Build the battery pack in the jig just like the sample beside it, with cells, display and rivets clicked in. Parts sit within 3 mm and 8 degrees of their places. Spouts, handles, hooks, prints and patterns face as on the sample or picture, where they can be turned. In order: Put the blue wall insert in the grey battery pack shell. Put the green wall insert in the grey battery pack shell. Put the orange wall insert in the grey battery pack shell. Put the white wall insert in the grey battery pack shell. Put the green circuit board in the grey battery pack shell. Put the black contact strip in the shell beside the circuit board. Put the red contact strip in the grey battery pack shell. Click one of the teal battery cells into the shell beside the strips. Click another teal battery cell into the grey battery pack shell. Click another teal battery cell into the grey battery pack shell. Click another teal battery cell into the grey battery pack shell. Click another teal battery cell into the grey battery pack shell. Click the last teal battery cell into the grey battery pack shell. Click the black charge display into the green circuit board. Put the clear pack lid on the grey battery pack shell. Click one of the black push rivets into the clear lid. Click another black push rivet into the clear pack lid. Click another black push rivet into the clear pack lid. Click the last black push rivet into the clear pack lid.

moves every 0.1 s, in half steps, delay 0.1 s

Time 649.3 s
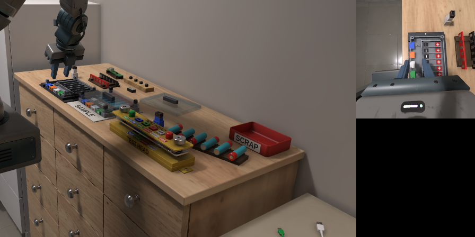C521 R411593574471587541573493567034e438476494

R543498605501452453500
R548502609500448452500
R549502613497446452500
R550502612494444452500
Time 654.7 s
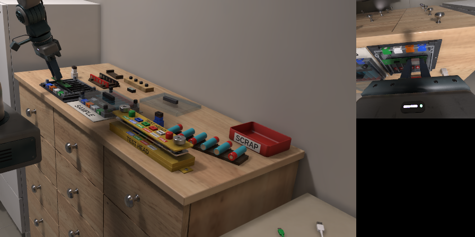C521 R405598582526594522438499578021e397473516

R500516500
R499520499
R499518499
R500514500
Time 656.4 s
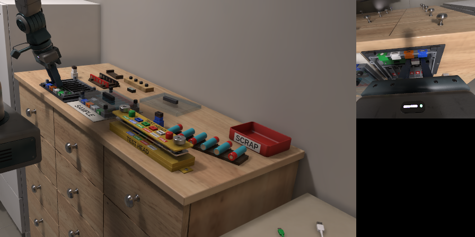C521 R405604582526594522438499578028e396476520

R501468501500502500494
R504450504500506503500
R518452513502518507500
R534470525504536514500
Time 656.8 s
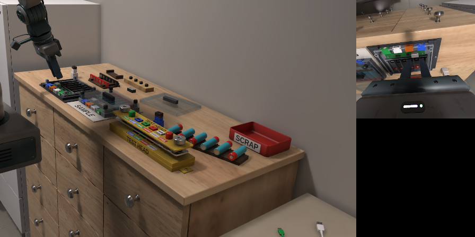C521 R406596583526594521441498581022e398473516

R548488540505552521500
R562496550506568524500
R570500554504578525500
R571502555504580525500
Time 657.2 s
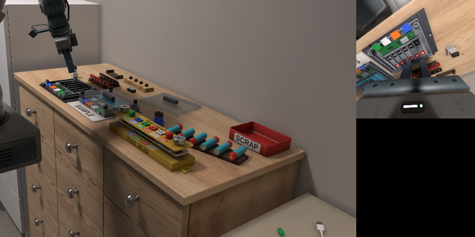C521 R418593592519597515481489598022e406476517

R571502555501580523500
R571500555499582523500
R568506553497578519500
R564512549495572514500
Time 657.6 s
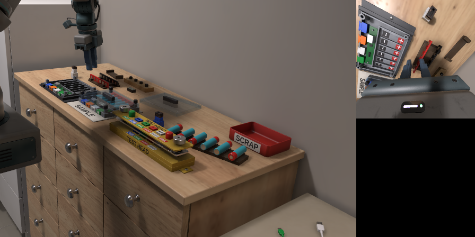C521 R433594604508599507543490590022e417486525

R552514541495560512500
R540516530496544510500
R525514520498528506500
R513508509499516501500
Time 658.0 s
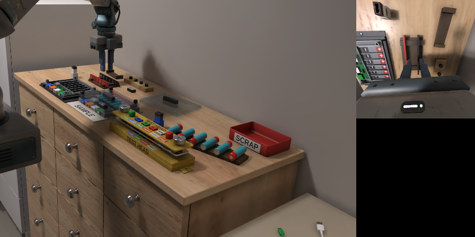C521 R444597611501600501576499565022e422499534

R504504504
R501502501500502500500
R500500500
hold
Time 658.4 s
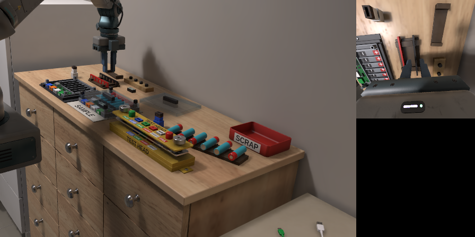C521 R445598612500600500579499561022e423502535

hold
hold
hold
R500506500
R500516500
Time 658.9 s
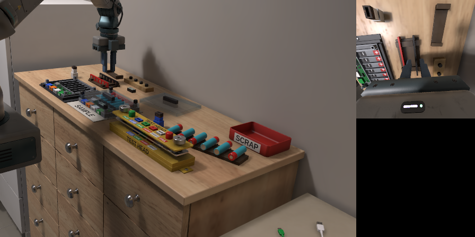C521 R445598612500600501579499561022e423502535

R500526500
R500530500
R500524500
R500514500
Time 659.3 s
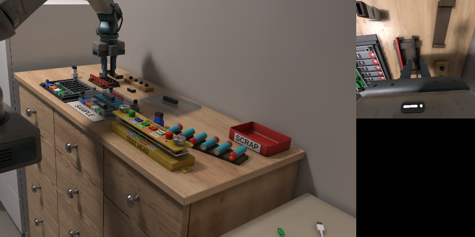C521 R445603612500600500579499562022e424504537

hold
R501500499500500500478
hold
R500500500
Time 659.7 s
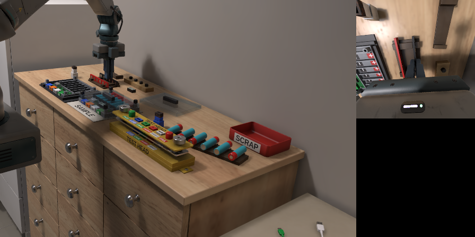C521 R445605612500600500579500562004e424505537

hold
R500498500
R500490500
R499476499
R497458495
R491448486501500499500
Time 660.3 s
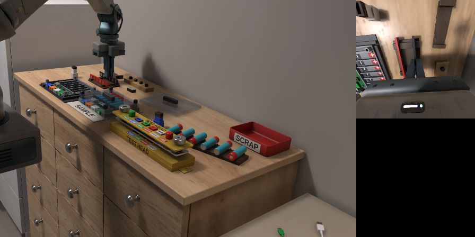C521 R445602612500600501579499562004e423504536

R473458470504500498500
R455476452504500498500
R438490431505500497500
R427498419507500495500
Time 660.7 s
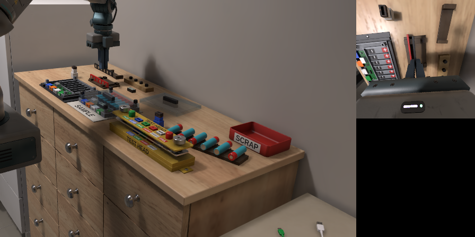C521 R439594606502600503579497561004e420493530

R423500415507500495500
R424500417507498495500
R435506426505500497500
R445512438504500498500
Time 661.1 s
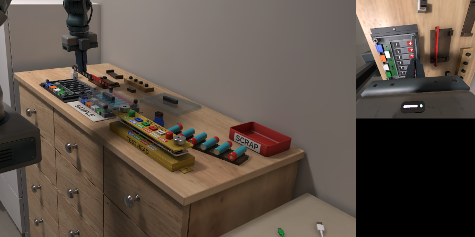C521 R423594589505599509578490562004e410478518

R462516458501500499500
R479516476501500499500
R489510488
R496506496
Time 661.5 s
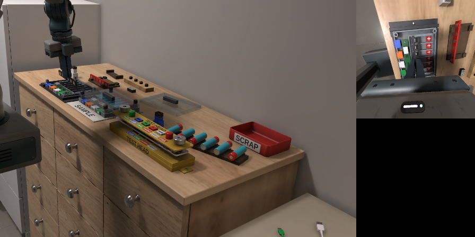C521 R414597579507599511578488561004e404473514

hold
hold
hold
hold
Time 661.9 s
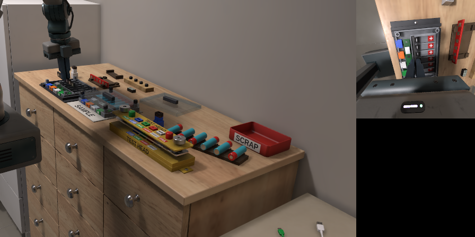C521 R413597579507599512578487561004e404473514

R501504499
R500510500
R500514500
R500516500
R500512500
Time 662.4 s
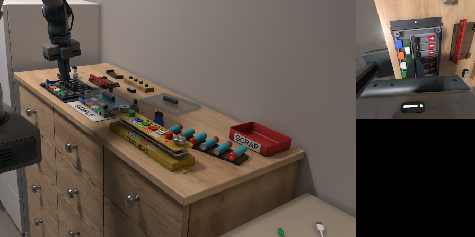C521 R413599579507599512578488561004e404474516

R499508499
R498504496
R498504493
R498504493
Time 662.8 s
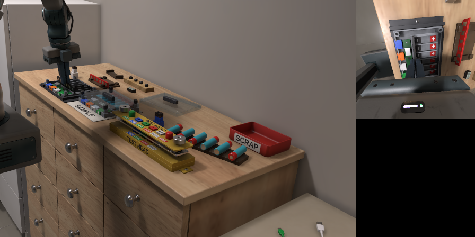C521 R413601579507599512578487561004e404475517

R500504494
R500504494
R502506494
R504508496
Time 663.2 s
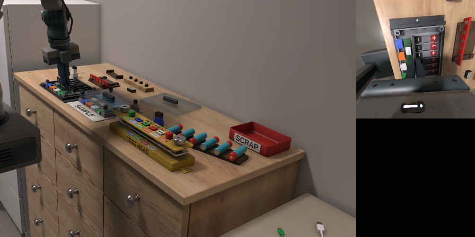C521 R413602578507599512578487561004e404475517

R505508497
R505508497
R504506498495500503500
R503508500489500506500
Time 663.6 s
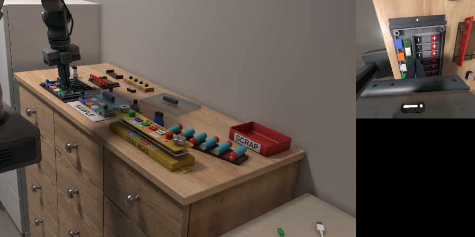C521 R413603578507599512578487561004e404475517

R501508501486500509500
R500506500488500508500
R500502500492500506500
R500502500495500503500
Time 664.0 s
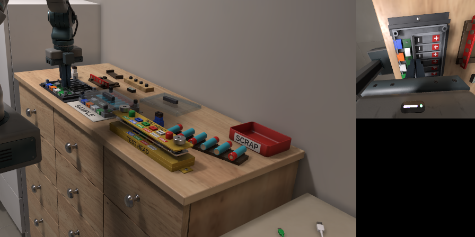C521 R413604578502600503578497562004e408479520

hold
hold
R500500500500500500510
hold
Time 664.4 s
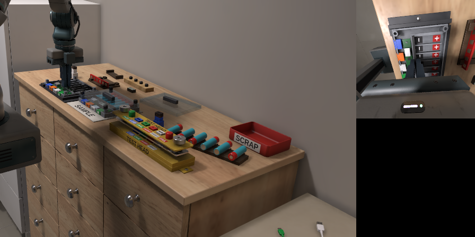C521 R413604578500600501579499562004e410479521

hold
hold
R500498500
R500490500
R501478501
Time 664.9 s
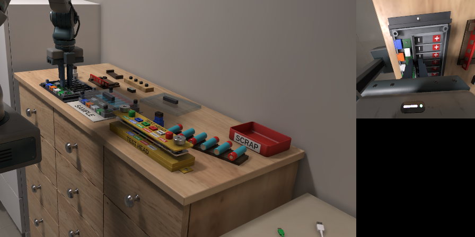C521 R413604579500600501578500562014e410479521

R504462504
R511454512500500500508
R527466532
R546484554
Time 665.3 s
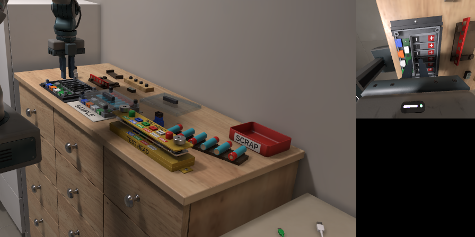C521 R415596581500600501578499562022e409477517

R561496573
R569500582
R567504578e525554547
R558510567
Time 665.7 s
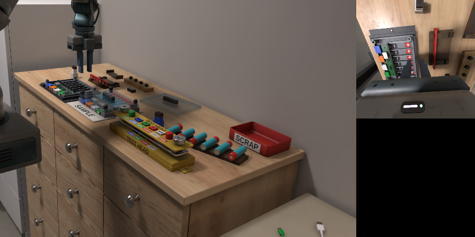C521 R429595596500600500578500562022e416484524

R541512550
R527512532
R515508516
hold
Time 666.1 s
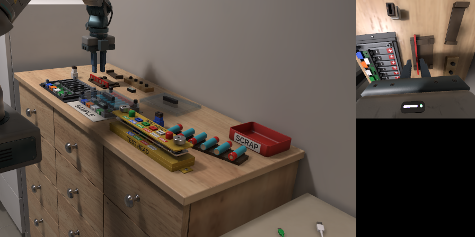C521 R437597606500600500578500562022e419494531

R500500500
R500500500
hold
hold
R500508500
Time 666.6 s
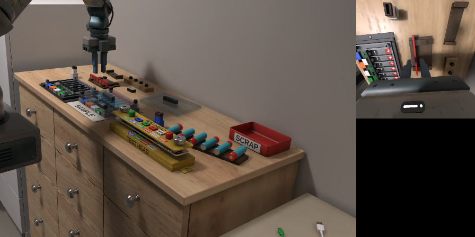C521 R437598606500600501579499562022e420495532

R500516500
R500526500
R499530499
R499524499
